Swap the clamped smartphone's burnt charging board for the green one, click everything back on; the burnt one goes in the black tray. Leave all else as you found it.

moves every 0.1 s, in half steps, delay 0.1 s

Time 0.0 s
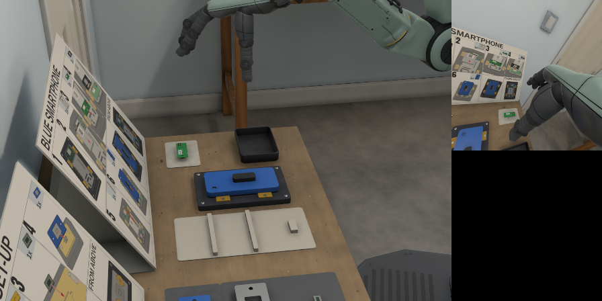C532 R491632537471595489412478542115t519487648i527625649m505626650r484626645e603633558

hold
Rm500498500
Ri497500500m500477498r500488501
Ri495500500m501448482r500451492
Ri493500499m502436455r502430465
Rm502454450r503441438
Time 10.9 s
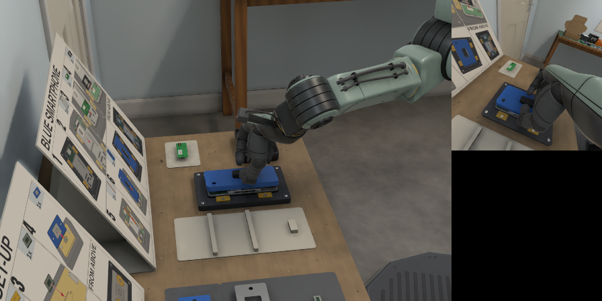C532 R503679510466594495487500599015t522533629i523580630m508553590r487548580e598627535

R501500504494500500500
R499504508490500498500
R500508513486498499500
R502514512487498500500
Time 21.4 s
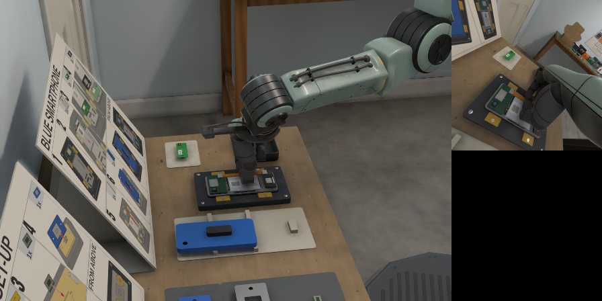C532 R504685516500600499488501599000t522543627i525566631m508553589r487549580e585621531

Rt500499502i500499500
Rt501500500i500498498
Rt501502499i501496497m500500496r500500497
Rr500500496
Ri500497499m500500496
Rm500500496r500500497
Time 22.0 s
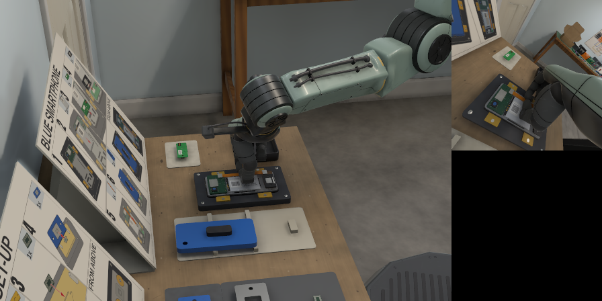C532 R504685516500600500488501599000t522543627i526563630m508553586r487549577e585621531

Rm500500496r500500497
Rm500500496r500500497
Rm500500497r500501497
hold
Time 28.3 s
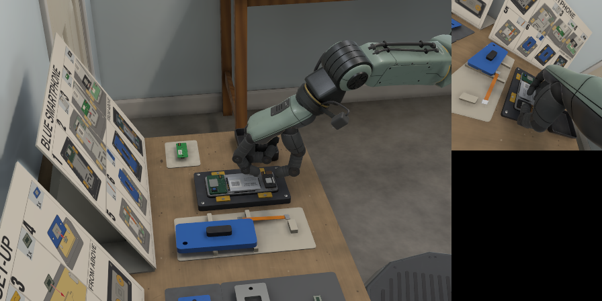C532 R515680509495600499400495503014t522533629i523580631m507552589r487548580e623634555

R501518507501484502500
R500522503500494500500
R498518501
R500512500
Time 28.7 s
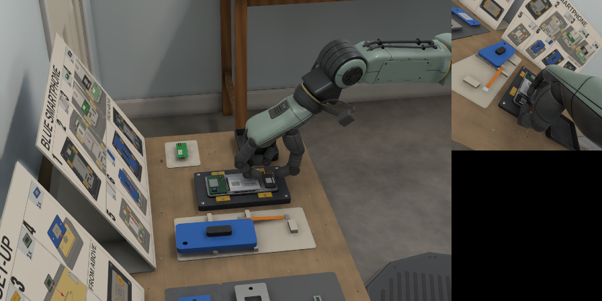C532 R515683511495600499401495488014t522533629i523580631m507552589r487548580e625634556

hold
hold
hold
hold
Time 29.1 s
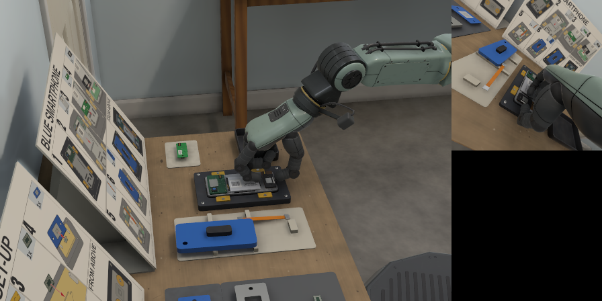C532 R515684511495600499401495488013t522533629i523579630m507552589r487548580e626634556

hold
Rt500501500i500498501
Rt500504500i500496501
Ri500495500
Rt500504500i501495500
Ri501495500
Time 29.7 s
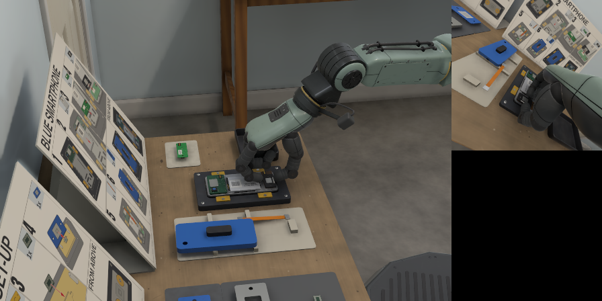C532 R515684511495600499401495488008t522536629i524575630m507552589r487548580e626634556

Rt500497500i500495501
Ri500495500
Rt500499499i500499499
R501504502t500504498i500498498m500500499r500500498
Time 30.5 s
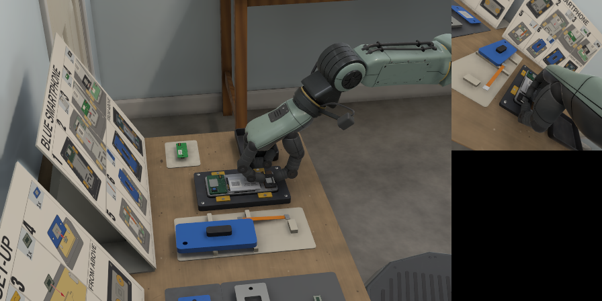C532 R515684511495600499401495488006t522537628i524572630m508552586r487548576e626634556

R500500500m500500496r500500497
R500498500m500500496r500501497
R500494500m500500496r500501497
R500490500
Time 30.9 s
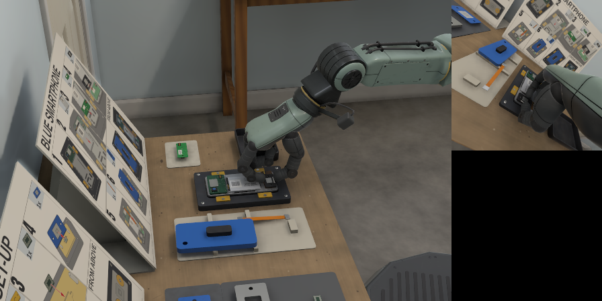C532 R515684511495600499401495488006t522537628i524571631m508553581r487549572e626634556

R500486500m500500497r500501497
R500488500
R500492500t500505498i501494497m500501498r500501498
R500494500r500501498
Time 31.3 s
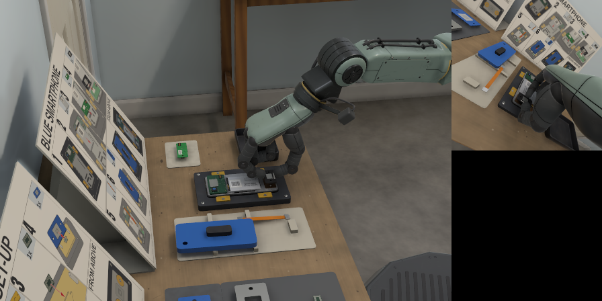C532 R515682511495600499401495488005t523537628i524571631m508553577r487550569e625634556

hold
hold
hold
R499498498i501495497m500501499r500501500
R500496494t500504498
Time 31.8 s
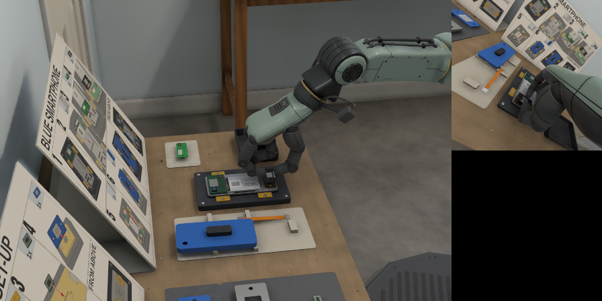C532 R515681511495600499401495488006t523537628i524571631m508554576r487551567e625634556

R506496482t499504499
R511498464i500496498
R517500443500498500500t499503499
R523500425500496500500m500499501
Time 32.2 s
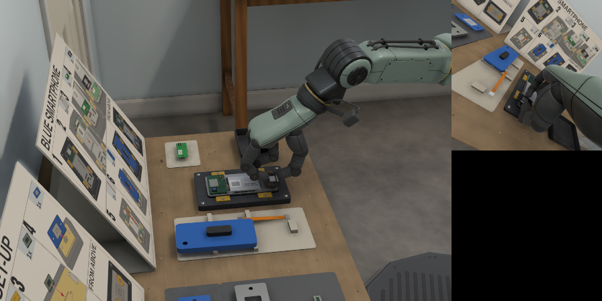C532 R517680505495600499401495488007t522537629i524571631m508555575r487552567e625634556

R527502414500496500500i501496498r500499501
R527504414
R522510427499498498500
R517518446499496498500m500500501
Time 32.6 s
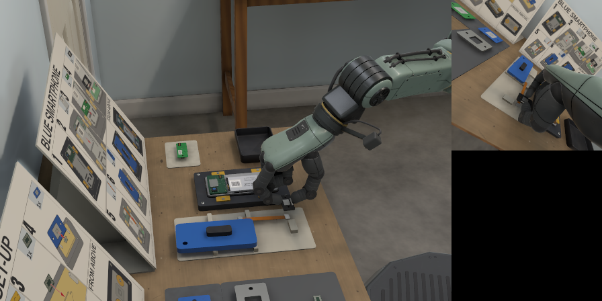C532 R522681487494600500401494486006t522537629i524571631m508554576r487551568e621633552

R510522468r500500501
R505524488
R500518497t500503499
R500510500
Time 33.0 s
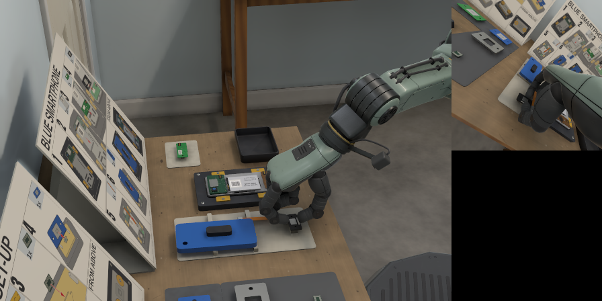C532 R524686481495600499401495484006t522537629i524571631m508554577r487551569e619633549

R500504500
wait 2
Rt500502499i500498499
Rt499500500i500499500
Rt500499500i500501500
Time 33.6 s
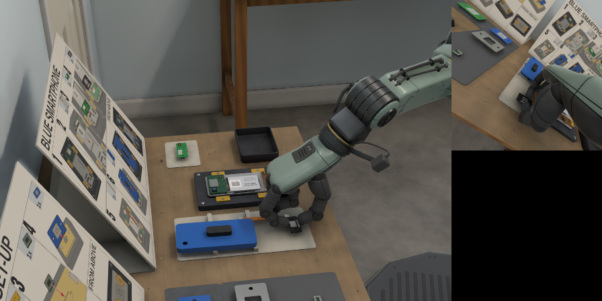C532 R524687481495600499401495484006t522537629i524571631m508554577r487551569e619633550

hold
Rt500498500i500502500
Rt500498500i500502500
Rt500495500i499505500m500500501
Rt500497500i499506500m500499506r500498505
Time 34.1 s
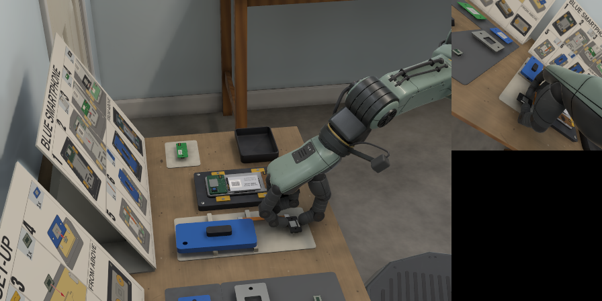C532 R524687481495600499401495484009t522535629i524573631m508554577r487551569e619633550

Rt500499500m500500507r500498507
Rt500501500m500500507r500498508
R500494500m500500506r500499506
R500482500m500499505
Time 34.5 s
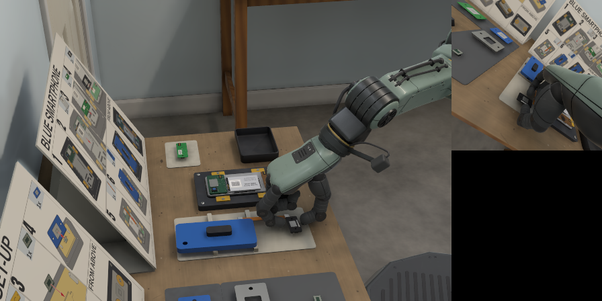C532 R524687481495600499401495484014t522532629i523579631m508553584r487549576e619633550

R498472507
R496468519r500500501
R488474539500502500500
R482488562500502497500
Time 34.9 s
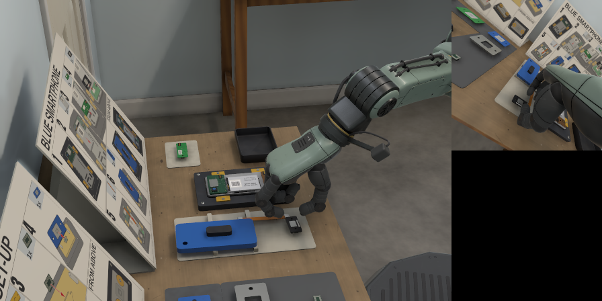C532 R524682483495600499401495484014t522533629i523579631m508552589r487548579e619633550

R478498582502502496500
R473500591502504496500
R474500593502504496500
R476500589502504496500
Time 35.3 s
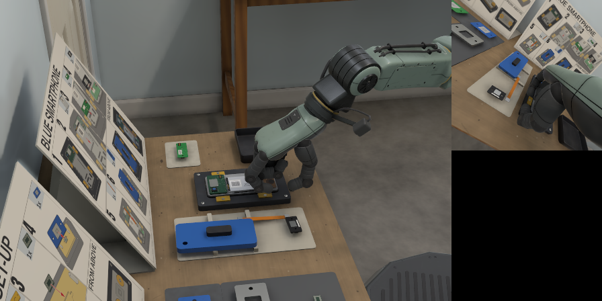C532 R519680499497600499401497486014t522533629i523579631m508552589r487548580e622634554

R478502576
R484508555502502499500
R492514533
R496520514
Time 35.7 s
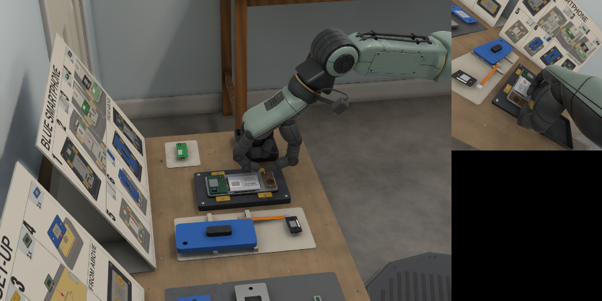C532 R515681516500600499401500488014t522533629i523579631m508552589r487548580e624634556

R498520504
R500514500
R500508500
hold
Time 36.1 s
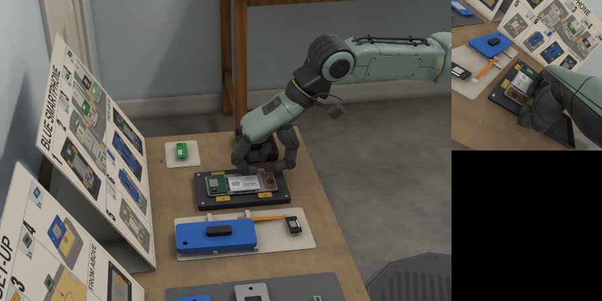C532 R514685518500600500401500488014t522533629i523579631m508552589r487548580e624634556

hold
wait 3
Rt500503500i500497500
Rt500505500i500495500
hold
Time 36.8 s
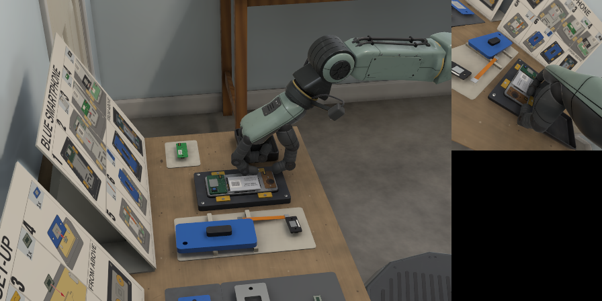C532 R514685518500600500401500488011t522534629i523578630m508552589r487548580e625634556

Ri500495500
Rt500502500i500495500
Rt500499500
Rt500498500i500499500
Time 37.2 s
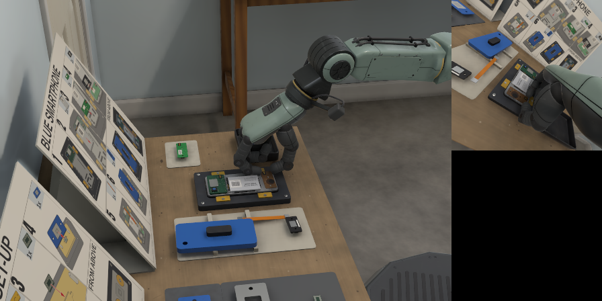C532 R514685518500600500401500488005t522538629i524572631m508552589r487548580e625634556

Rt501501499i501499499m500500499r500500499
Rt501503499i501498499m500500496r500500496
Ri501497499
Rt500503499i500496499m500500496r500500496
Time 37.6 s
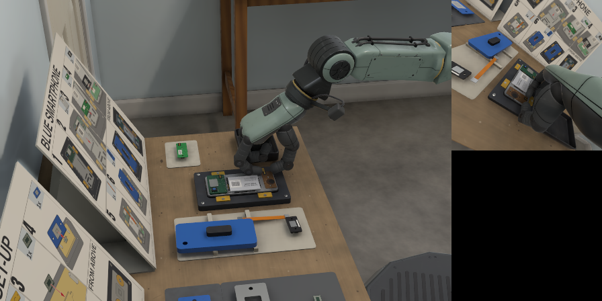C532 R514685518500600500401500488005t522538628i525571630m508552587r487548577e625634556

R500498500m500500496r500500497
R500496500m500500496r500500497
R500492500m500500496r500501497
R500488500r500501497
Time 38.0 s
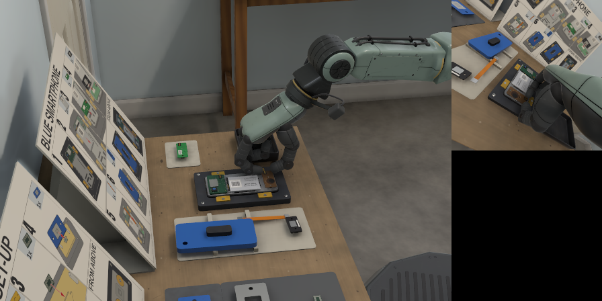C532 R514684518500600500401500488004t522538628i524570631m508552582r487548573e625634556

R500486500t500503499m500501498
R500490500m500501498r500501498
hold
Rr500501499
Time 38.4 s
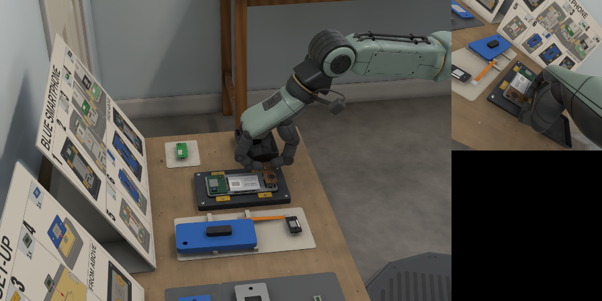C532 R514682518500600500401500488005t522538629i524570630m508553579r487550570e624634556

hold
hold
R498490501
R500482506502500499500
R498480520506500500500m500500501
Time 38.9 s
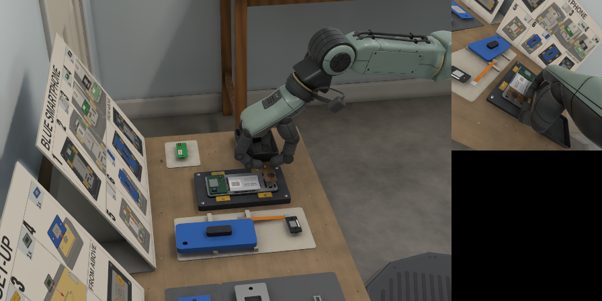C532 R514681518500600500401500488005t522538629i524570630m508553578r487551570e624634556

R496486535511500501500
R491494557517500501500
R491498576521502503500
R490500587524502503500
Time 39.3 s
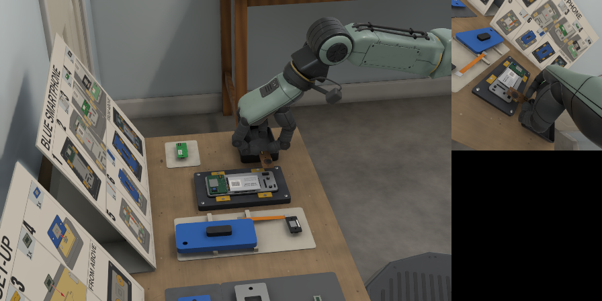C532 R513678529499600510401500488005t522538629i524570630m508553579r487551570e624634556

R488502588527500504500
R490502582525500505500
R491500570522502505500
R493500551515502503500
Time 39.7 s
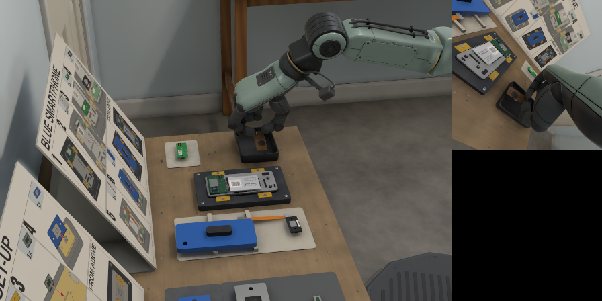C532 R511678548496596527401499489005t522538629i524570630m508553579r487551570e626634557

R496502529510500502500
R498502513506500500500
R500504503
hold
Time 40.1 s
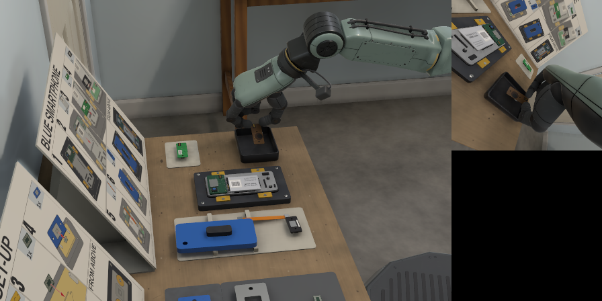C532 R510678554496594533401499490005t522538629i524570630m508553579r487551570e626634557

hold
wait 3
R498502501
R498506501
R498514501
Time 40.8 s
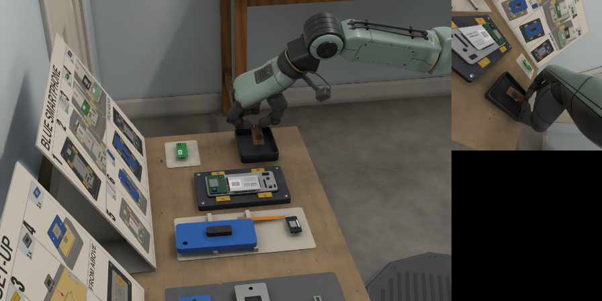C532 R510679554496594533401499490005t522538629i524570630m508553579r487551570e626634557

R501518502
R501520502
R500520500
R500514500
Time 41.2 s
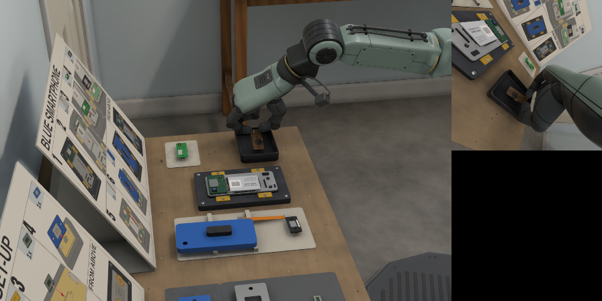C532 R510683555496594533401500490005t522538629i524570630m508553579r487551570e627634557

R500510500
hold
hold
R500504500500500500500
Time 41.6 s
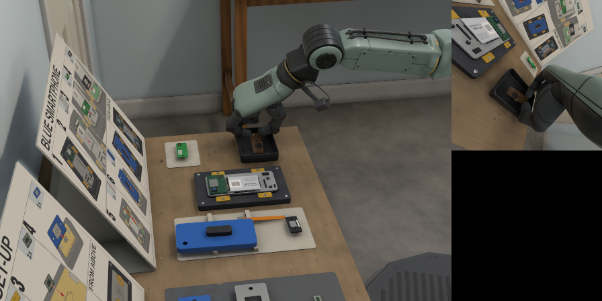C532 R510684555496594533401499490005t522538629i524570630m508553579r487551570e627634557

hold
R500500500
hold
hold
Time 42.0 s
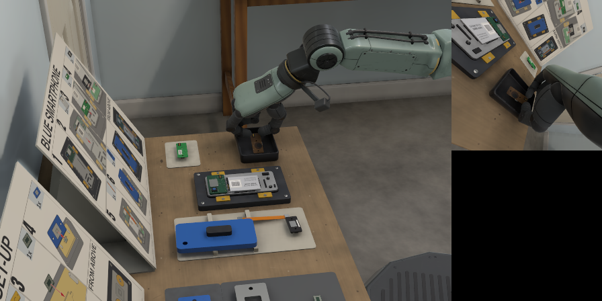C532 R510684555495594533401499490005t522538629i524570630m508553579r487551570e627634557

hold
R500500500
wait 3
Rr500500501
R500502500i500498499m500500501r500500502
R500504500t501500500i500503500m500499505r500499505
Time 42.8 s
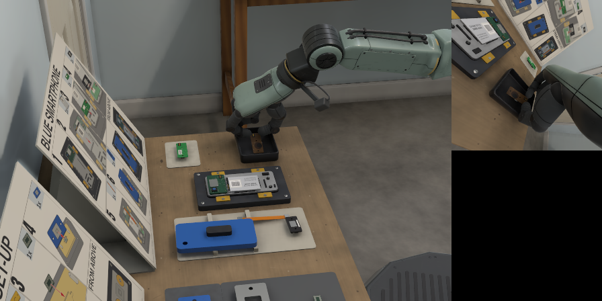C532 R510684555495594533401499490005t522538629i524570630m508553579r487551570e627634557

Rt500496501i499508500m500500507r500499507
Ri499509500m500500504r500499507
Rt500495501i499508500m500500503r500499505
R501504502t500496500i499506500m500500505
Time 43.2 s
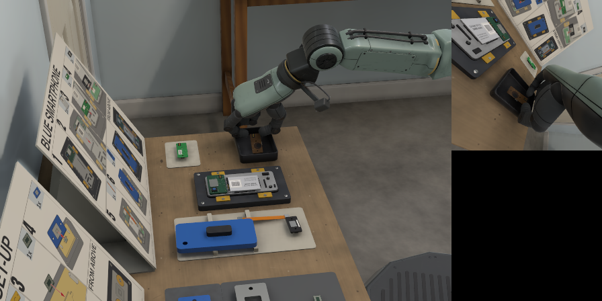C532 R510684554495594533401499490011t522535629i523578630m508553585r487549578e627634557

Ri500502500
Rt501497500i500501501
Rt501499501
Rt501502500i500498500m500500498r500500499
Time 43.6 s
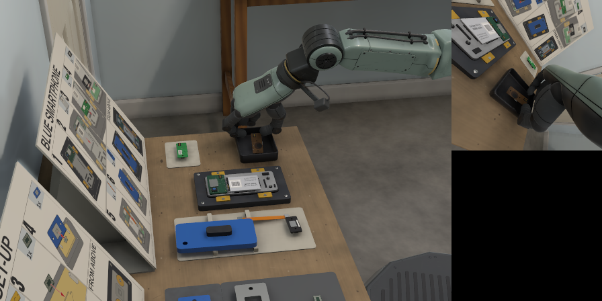C532 R510684555495594533401499490014t522533628i523581630m508553590r487549579e627634557

Rt501504499i501496498m500499496r500500496
Rt501504499
R500498500m500500496r500500496
R500486500i500499500m500500496r500500497
